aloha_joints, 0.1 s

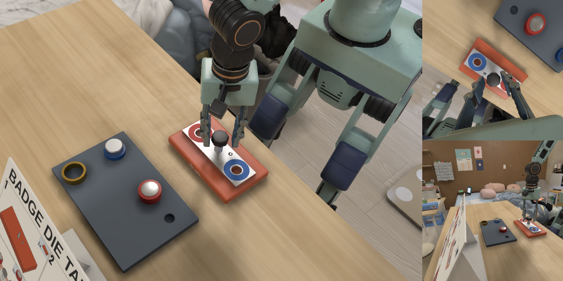R joints -2 26 -14 125 13 31 117, 407 -64 83, -1 1 -100, 66 -75 -2, 45. Torso joints 365. Camera 863 232 751, -51 -36 -78, -65 75 8
[-0.034, 0.449, -0.239, 2.190, 0.224, 0.537, 2.038, 0.33, 0.365]

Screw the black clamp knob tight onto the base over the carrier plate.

[0.059, 0.436, -0.131, 2.196, 0.128, 0.521, 1.664, 0.33, 0.365]
